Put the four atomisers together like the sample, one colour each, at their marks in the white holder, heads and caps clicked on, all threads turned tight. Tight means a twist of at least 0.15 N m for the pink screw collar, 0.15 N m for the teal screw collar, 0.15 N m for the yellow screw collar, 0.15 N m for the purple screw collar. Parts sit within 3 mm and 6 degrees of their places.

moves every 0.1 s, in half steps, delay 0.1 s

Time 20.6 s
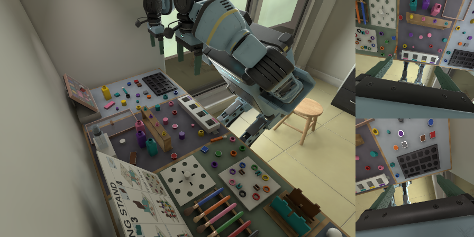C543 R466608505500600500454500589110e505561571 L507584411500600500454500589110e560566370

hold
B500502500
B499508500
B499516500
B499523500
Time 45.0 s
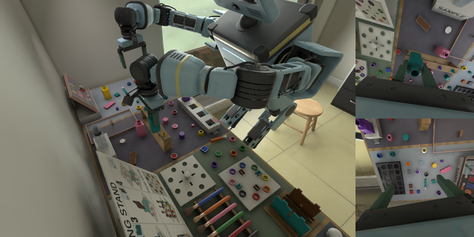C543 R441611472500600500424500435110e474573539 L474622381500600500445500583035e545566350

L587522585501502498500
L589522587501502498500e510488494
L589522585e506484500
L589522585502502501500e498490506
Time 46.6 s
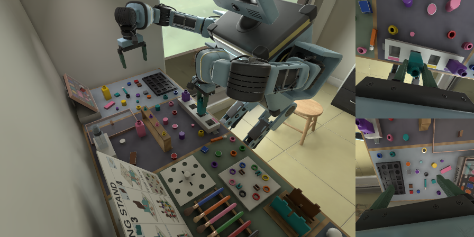C543 R441611472500600500424500435110e474573539 L523641427500600500448500586035e542565355

L499504502
L501506502
L501510502
L500516500
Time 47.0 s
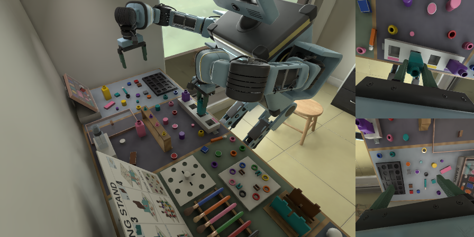C543 R441611472500600500424500435110e474573539 L523642427500600500448500585035e541565355

L500518500
L500518500
L500522500
L500528500
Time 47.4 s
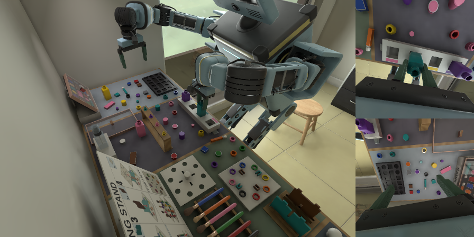C543 R441611472500600500424500435110e474573539 L523646427500600500448500585035e540568356

L500526500
L500520500
hold
hold
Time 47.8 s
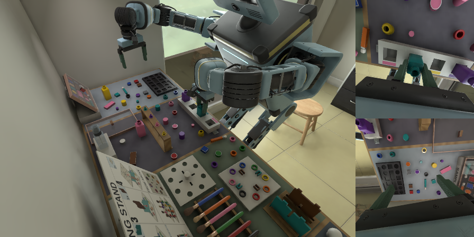C543 R441611472500600500424500435110e474573539 L523651427500600500448500586035e539571356

L500500500
hold
hold
L500500500500500500513
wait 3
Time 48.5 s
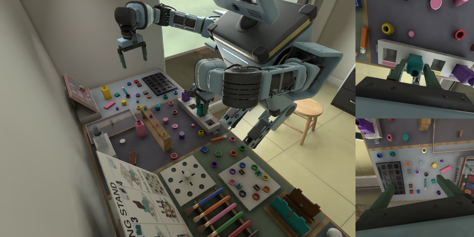C543 R441611472500600500424500435110e474573539 L523652427500600500448500586048e539571356

L500490500
L500470500
L499444498
L495420497e520448495
